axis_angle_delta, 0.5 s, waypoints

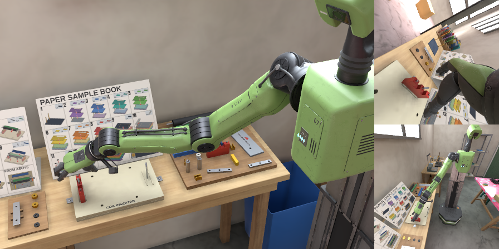R 642 -481 121, 3 -52 -85, 100 -2 5, 96, tips 15 -12 123, 24 106 124, 6 106 125, -10 40 66. Base. Camera 636 613 1052, -27 -77 -58, -94 34 -1

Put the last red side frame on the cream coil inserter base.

position: 0.1 -0.1 8.8; rotation: 0.68 -0.24 0.69 0.1; thumb: 0.0 0.0 0.0; index: 0.0 0.0 0.0; middle: 0.0 0.0 0.0; ring: 0.0 0.1 0.0
base: 0.0 0.0 0.0
